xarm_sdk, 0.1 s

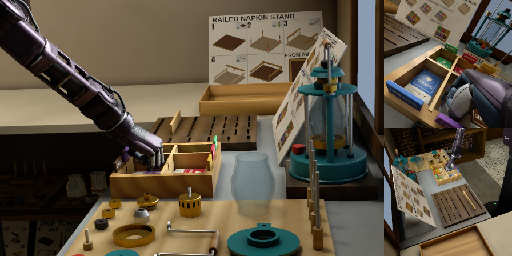R 419 -304 841, -1 30 -95, 99 -13 -5, 0, tips 18 37 68, 15 37 104, 5 37 62, -9 34 56, -19 32 50. Base. Camera 504 -1656 1263, 1 97 -24, 100 -2 -6
arm.set_servo_cartesian([419.0, -304.1, 841.3, -177.2, -17.1, 81.5])
arm.set_gripper_position(0)
arm.move_thumb(17.9, 36.6, 67.7)
arm.move_index(15.0, 37.1, 103.5)
arm.move_middle(5.2, 36.9, 62.2)
arm.move_ring(-8.6, 34.1, 55.9)
arm.move_little(-18.8, 32.4, 50.0)
base.move(0.0, 0.0, 0.0)

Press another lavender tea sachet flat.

arm.set_servo_cartesian([422.6, -305.0, 840.0, -177.1, -17.0, 81.4])
arm.move_thumb(18.2, 36.8, 67.9)
arm.move_index(14.1, 42.0, 105.4)
arm.move_middle(5.2, 36.9, 62.1)
arm.move_ring(-8.7, 33.8, 56.1)
arm.move_little(-18.7, 32.4, 49.9)
